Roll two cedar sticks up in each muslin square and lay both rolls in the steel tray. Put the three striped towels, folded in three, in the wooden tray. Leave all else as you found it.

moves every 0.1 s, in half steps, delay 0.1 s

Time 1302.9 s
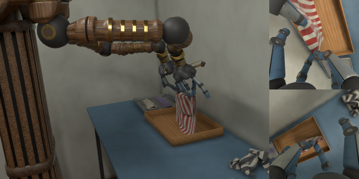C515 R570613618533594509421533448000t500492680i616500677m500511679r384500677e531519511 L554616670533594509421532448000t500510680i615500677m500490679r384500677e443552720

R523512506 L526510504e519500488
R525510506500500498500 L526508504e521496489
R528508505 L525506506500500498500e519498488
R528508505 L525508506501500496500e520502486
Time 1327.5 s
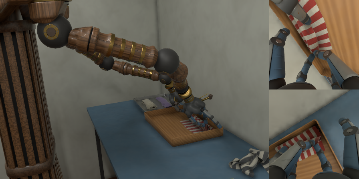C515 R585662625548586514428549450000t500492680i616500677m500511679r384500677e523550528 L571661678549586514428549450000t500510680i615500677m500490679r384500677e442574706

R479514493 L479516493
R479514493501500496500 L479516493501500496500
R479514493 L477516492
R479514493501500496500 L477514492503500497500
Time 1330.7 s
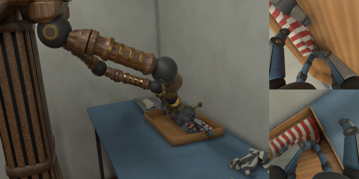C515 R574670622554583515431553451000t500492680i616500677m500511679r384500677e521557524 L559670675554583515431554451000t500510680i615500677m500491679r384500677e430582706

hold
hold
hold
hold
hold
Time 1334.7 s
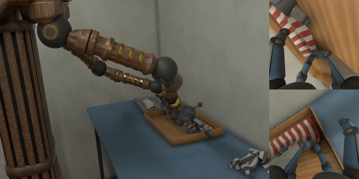C515 R574670622554583515431553451000t500492680i616500677m500511679r384500677e521557524 L559670675554583515431554451000t500510680i615500677m500491679r384500677e430582706

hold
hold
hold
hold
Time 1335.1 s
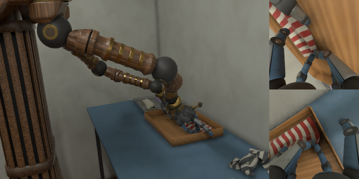C515 R574670622554583515431553451000t500492680i616500677m500511679r384500677e521557524 L559670675554583515431554451000t500510680i615500677m500491679r384500677e430582706

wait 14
R495498497 L495498497500500498500
R491500496500500498500 L491500496
R489500495 L489500495500500498500
R489500495 L491498496
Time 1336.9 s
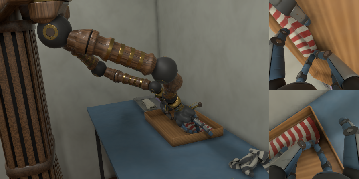C515 R573670622554583515431554451000t500492680i616500677m500511679r384500677e520557523 L558670674554582515431554451000t500510680i615500677m500491679r384500677e428583706

R491500496502500499500 L491498496500500498500
R491500496 L491500496
hold
L496498499
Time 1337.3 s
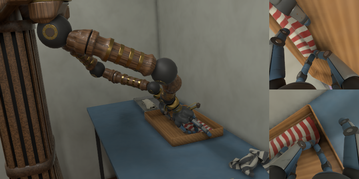C515 R571670622555582516432555452000t500492680i616500677m500511679r384500677e520558522 L557670674555582515432555451000t500510680i615500677m500491679r384500677e426584706

hold
hold
R497498497
hold
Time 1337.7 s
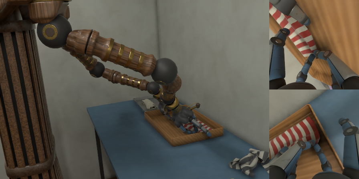C515 R571670622555582516432555452000t500492680i616500677m500511679r384500677e520558522 L557670674555582515432555451000t500510680i615500677m500491679r384500677e426584706

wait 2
Rt500522485m500470479 L497498497t500478486i501500500m500529480r500500499
R497496497t500512491i509500496m500481487r491500496 L497496497t500488490i510500496m500517487r491500495
R495496497t500493497i517500491m500502496r483500491 L495496497t500505497i517500491m500496497r477500487
R495496497t500484501i522500487m500516500r478500487 L495496497t500519501i521500487m500483500r478500487
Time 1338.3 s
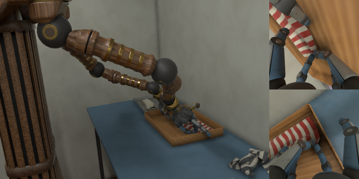C515 R571670622555582516432555452000t500491679i621500674m500510679r379500675e520558522 L556670674555582515432555451000t500511679i622500675m500491678r379500674e426584706

Rt500481500i516500489m500519501r482500488e502494509 L495496497t500518501i516500489m500480502r484500489
R497496497t500487501i514500489m500515503r487500490 Lt500511501i515500489r490500491
R497496497t500495500r493500494 L497496497m500493502r492500493
R495496497m500501500r496500496 L495496497t500499500m500499501r495500496
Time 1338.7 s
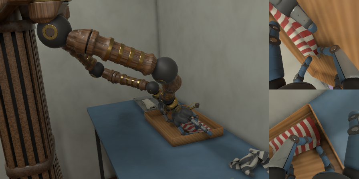C515 R570670621555582516432555452036t500472679i644500659m500527679r356500660e521557522 L556670674555582515432555451036t500528679i644500659m500472679r356500659e425584706

R495494497t500501500 L495494497
Rr498500498
Rr495500496
hold
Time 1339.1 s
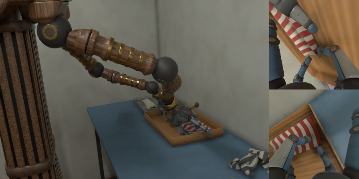C515 R570669621555582516432555452035t500473679i646500658m500527678r357500661e521556521 L555669674555582515432555451035t500527679i646500658m500473679r354500657e425584706

Rr498500498
hold
R497496497 L497496497
R493492496 L492492498
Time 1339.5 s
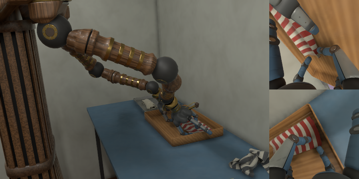C515 R570669621555582516432555452035t500473679i646500658m500527678r354500658e521556521 L555669674555582515432555451034t500527679i646500658m500473679r354500657e425584707

R491486494 L490486498
R487478493500500502500 L486478497500500502500e505486512
R485472492499500504500 L484472498499500504500
R486470490497500505500 L482470498499500506500
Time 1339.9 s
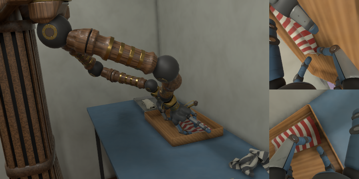C515 R567665620554583516431554451035t500473679i646500658m500527678r354500658e522554519 L552665674554583515431554451034t500527679i646500658m500473679r354500657e423582709

R484472490497500505500 L482470498499500506500
R483472492498500508500 L482470500498500508500
R484472490498500510500 L482470498498500510500
R484470488498500510500 L482472500498500510500
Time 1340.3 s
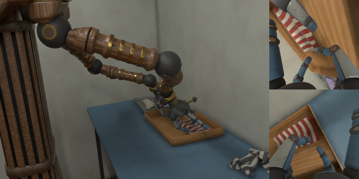C515 R564659618549586514428549450035t500473679i646500658m500527678r354500658e524549516 L548659673549586514428549450034t500527679i646500658m500473679r354500657e423579712

R484472488498500510500 L482472500498500510500
R484472488497500512500 L482470500497500512500e515474514
R484470488497500512500 L482470500497500512500e517472515
R484470488496500509500 L481472502498500510500
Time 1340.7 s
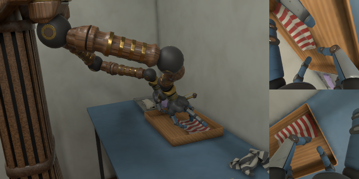C515 R560653616542590512425542449035t500473679i646500658m500527678r354500658e526544513 L544653674543590512425542450034t500527679i646500658m500473679r354500657e424574716

R486474488496500509500 L482472500498500510500
R488478491498500510500 L485476501498500510500
R491484494498500508500 L490484498498500508500
R495490495 L495492497
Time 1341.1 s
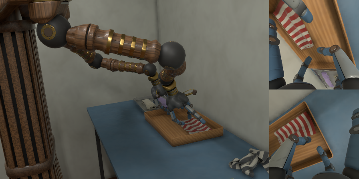C515 R557648614536593510422536448035t500473679i646500658m500527678r354500658e527540511 L541648674537592510422536449034t500527679i646500658m500473679r354500657e424571718

hold
hold
R498498500
hold
hold
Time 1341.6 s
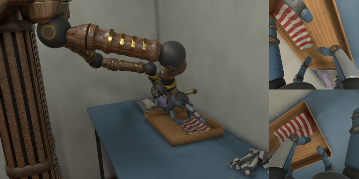C515 R557648614536593510422536448035t500473679i646500658m500527678r354500658e527540512 L541648674536593510422536449034t500527679i646500658m500473679r354500657e424570718

R499500498
R500500498
hold
hold
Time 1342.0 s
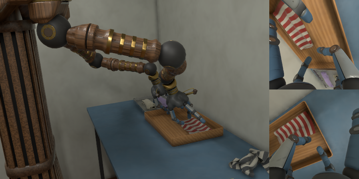C515 R558648614536593510422536448035t500473679i646500658m500527678r354500658e527540512 L541648674536593510422536449034t500527679i646500658m500473679r354500657e424570718

hold
B500497500
B500490500
B501479501
B501468501
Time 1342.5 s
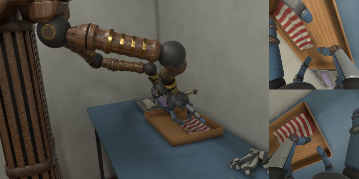C515 R558648612536593510422535448035t500473679i646500658m500527678r354500658e528540507 L541648672536593510422536449034t500527679i646500658m500473679r354500657e426570714

B501459500
B501451500
B501444501
B501439502
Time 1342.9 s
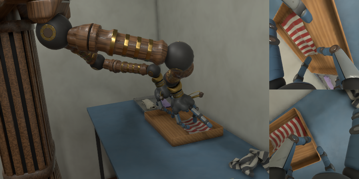C515 R564648592536593510422536448035t500473679i646500658m500527678r354500658e534540486 L546648652536593510422536449034t500527679i646500658m500473679r354500657e431570693

B502437502
B502436501
B501437501
B501439501
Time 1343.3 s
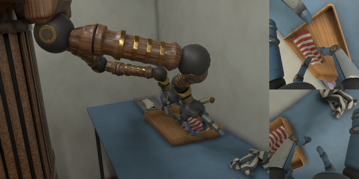C515 R571648566536593510423536448035t500473679i646500658m500527678r354500658e542540460 L554648626536593510422536448034t500527679i646500658m500473679r354500657e438570666

B501444501
B501451501
L498498501 B501459500
B501468500
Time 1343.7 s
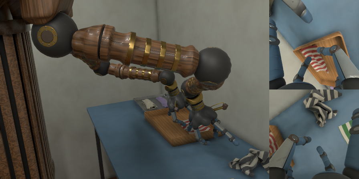C515 R577648543536593511423536448035t500473679i646500658m500527678r354500658e548540439 L560648603536593511423536448034t500527679i646500658m500473679r354500657e444570644

B501478501
B500489501
hold
hold
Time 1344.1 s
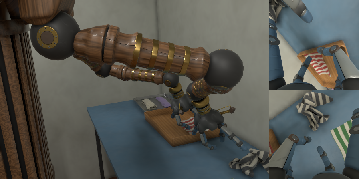C515 R580648535535593511423536447035t500473679i646500658m500527678r354500658e550540433 L562648595536593511423536448034t500527679i646500658m500473679r354500657e445570638

hold
hold
hold
hold
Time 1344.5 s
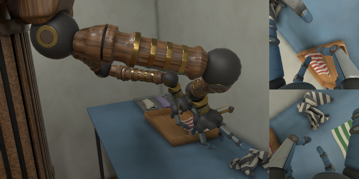C515 R579648536536593511423536447035t500473679i646500658m500527678r354500658e550540433 L561648596536593510423536448034t500527679i646500658m500473679r354500657e445570639

hold
hold
hold
L498498499
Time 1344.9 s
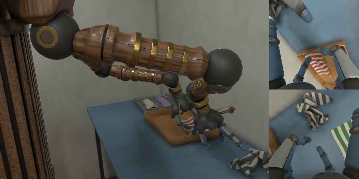C515 R579648536536593511423536447035t500473679i646500658m500527678r354500658e550540433 L561648596536593510423536448034t500527679i646500658m500473679r354500657e445570638

hold
R497500487t500497500m500503501 L498498493t500503500m500497500
R497500470501504502500 L498498485499502502500
R497502450500506506500 L498498475501504504500
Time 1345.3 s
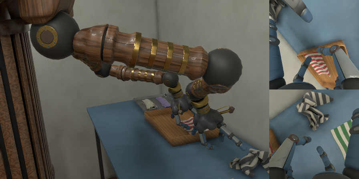C515 R579649534535593510422535448039t500471679i646500658m500529679r354500658e550540431 L561648595536593510422535448038t500529679i646500658m500471679r354500657e445570638

R498504427500508508500 L496500466500506506500
R497506417500510508500 L496500460500508506500
R495506414500512508500 L497500458500508506500
R495506414499512510500 L496500460500506506500e536494489
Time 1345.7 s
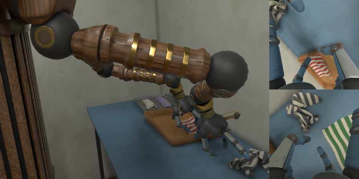C515 R578650519531595508417531453040t500470679i646500658m500530679r354500658e548540415 L561648588532594509418532452040t500530679i646500658m500470679r354500657e450571636

R497506417499510510500e488494435 L497502462500506508500
R497506417499510510500e487492439 L497502458500508508500
R497508417499512510500e483496438 L494504451500510508500
R493512416501516511500e481498439 L493508440500514508500
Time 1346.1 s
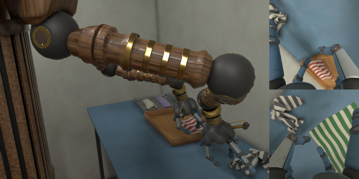C515 R578652500524597506411525461040t500470679i646500658m500530679r354500658e545539400 L560649579527596507414527457040t500530679i646500658m500470679r354500657e457569633

R493514417501518511500e478502443 L493512430501518511500
R493514417499518510500 L491514425501520511500
R493516417499518510500 L491514423501520511500
R491516417499518510500 L489514423501520511500
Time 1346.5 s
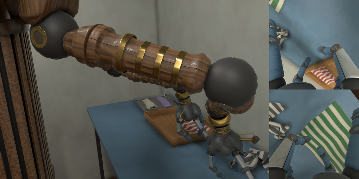C515 R576655481517598504405518474040t500470679i646500658m500530679r354500658e539540386 L558653563520598505407521470040t500530679i646500658m500470679r354500657e467570627

R491514417499520512500 L491514423501520511500e552502458
R493514424499518510500 L491516423501518511500e553500456
R495516431499516510500 L493516422500516508500e552502451
R494516443499512510500 L496516420500514508500e547506446
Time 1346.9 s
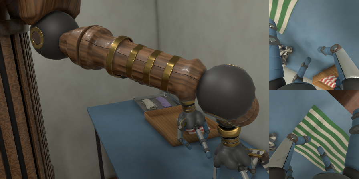C515 R575659463510599503401510487040t500470679i646500658m500530679r354500658e532540374 L557656545513599504402513484040t500530679i646500658m500470679r354500657e478570617

R493514455498510508500 L498516421498512508500e546508442
R494514461498508506500 L498518421498512508500e543508439
R495514464498508506500 L498518421498512508500e541508436
R497514464498508506500 L498518421498510508500e540508434
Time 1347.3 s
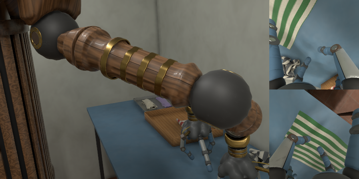C515 R574663452503600501400503496040t500470679i646500658m500530679r354500658e529541370 L556661525505600502400505495040t500530679i646500658m500470679r354500657e488572604

R494516466498508506500 L502520420498510508500e538506431
R495516472497506505500 L506522421497508505500e535506429
R496516483498504501500 L507522423498504501500e532506426
R496514493500502500500 L509520434498504501500
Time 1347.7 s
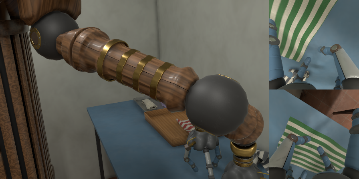C515 R573667445500600500400500500040t500470679i646500658m500530679r354500658e527543368 L558666509500600501400500500040t500530679i646500658m500470679r354500657e496573588

R497512495500502500500 L507516450
R497506497 L504510470
hold
R498498501 L498498499
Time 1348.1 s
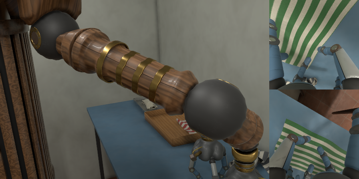C515 R573669444500600500400500502040t500470679i646500658m500530679r354500658e526544368 L559669499499600500400499502040t500530679i646500658m500470679r354500657e498574580

hold
hold
hold
R498498501
R497498503 L497498505
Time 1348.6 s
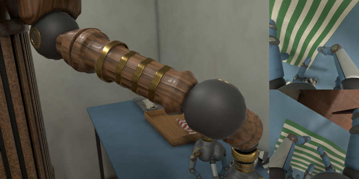C515 R573670444500600500400500502040t500470679i646500658m500530679r354500658e526544368 L559669499500600500400500502040t500530679i646500658m500470679r354500657e498574580

R497496505
hold
hold
L498500501
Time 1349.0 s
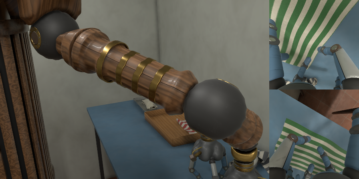C515 R573669445500600500400500501040t500470679i646500658m500530679r354500658e526544368 L559669499500600500400500502040t500530679i646500658m500470679r354500657e498574581

hold
R498502501 L498502501
R498506501 L498504501
R498510501 L498510501
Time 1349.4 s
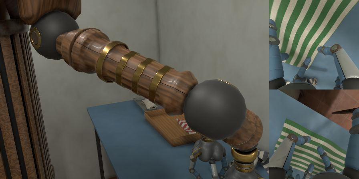C515 R573670445500600500400500501040t500470679i646500658m500530679r354500658e526545368 L559670499500600500400500502040t500530679i646500658m500470679r354500657e498575581

R499514502 L498514501
R499516502 L498518501
R500518500 L499518502
R498518501 L499518502
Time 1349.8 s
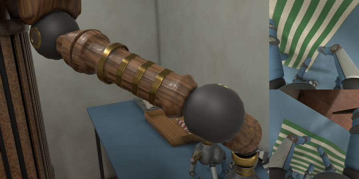C515 R573674444500600500400500502040t500470679i646500658m500530679r354500658e526547370 L559674499500600500400500502040t500530679i646500658m500470679r354500657e497576579

R498516501 L498516501e505500487
R499512502498502499500 L498514501
R498510501 L499510502
R498506501
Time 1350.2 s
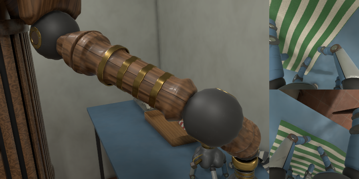C515 R573677445500600500400500502040t500470679i646500658m500530679r354500658e526549371 L560677499500600500400500502040t500530679i646500658m500470679r354500657e497576578

hold
L498504501
hold
Rt500501501m501499500 Lm501501500
Rt500505500m500495500 Lt500496500m500505500
hold
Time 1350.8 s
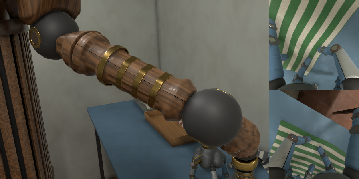C515 R574677445500600500400500502034t500474679i646500658m500527679r354500658e526550371 L560678499500600500400500502034t500527678i646500658m500473679r354500657e497576578

Rt500505500m500495500 Lt500496500m500505500
Rt500504500m500495500 Lt500496500m500504500
Rt500504500m500495500 Lt500497501m500504501
Rt500504500m500495500 Lt500497501m500504501
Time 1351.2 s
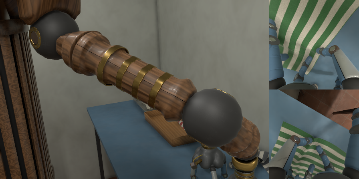C515 R574677445500600500400500502023t500479678i646500658m500522679r354500658e526550371 L560678499500600500400500502025t500522678i646500658m500478679r354500657e497576578

Rt500504500m500495500 Lt500496500m500504500
Rm500496500 Lt500495500m500505500
Rt500503501m500495500 Lt500495500m500506500
Rt500503501m500496500 L497504503502500501500t500496500
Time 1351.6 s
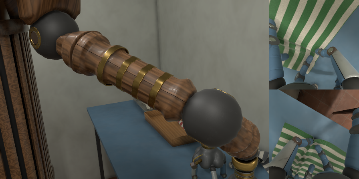C515 R573677445500600500400500502013t500484678i646500658m500516679r354500658e526550371 L560677499500600500400500502016t500518679i646500658m500482679r354500657e497576578

Rt500504501m500495500 Lt500495500m500500499
Rt500504500m500495500 Lt500496500m500498500
Rt500504500m500495500 Lt500496500
Rt500504500m501495500 Lt500497501
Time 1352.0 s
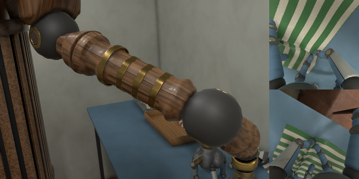C515 R574677445500600500400500502002t500490678i646500658m499511679r354500658e526550371 L560678499500600501400500502007t500511678i646500658m500484678r354500657e497576577

Rt500504500m501495500 Lt500497501
Rt500502499m501497498 Lt500496501
Rt500511494i496500504m500484491r504500503 Lt500496500
Rt500518489i492500506m500474483r507500506 Lt500495501
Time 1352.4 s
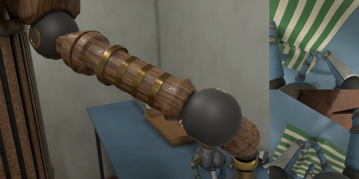C515 R574677445500600500400500502000t500491679i644500659m500509679r357500660e526550371 L560678499500600501400500502000t500504678i646500658m501484678r354500657e497576577

Rt500522486i492500506m500469478r508500506 Lt500494499i499500501m499507497r501500501
Ri492500506r508500506 Lt500490493i495500504m499519490r504500504
Rt500520487i492500506r508500506 Lt500484487i493500506m500528482r508500507
Ri492500505r508500505 Lt500484487i492500506m500527482r509500507
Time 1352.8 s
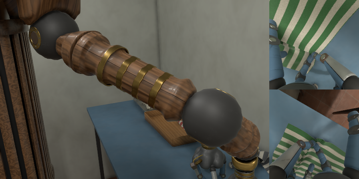C515 R574677445500600500400500502000t500494678i635500666m500508679r365500666e526550371 L560678500500600501400500502000t500501677i642500661m500488677r358500661e497576577

Ri492500505r508500505 Li492500506r508500507
Ri492500505r508500505 Li492500506r508500506
Ri492500505r508500505 Li492500505r508500505
Ri491500505r509500505 Li492500505r508500505
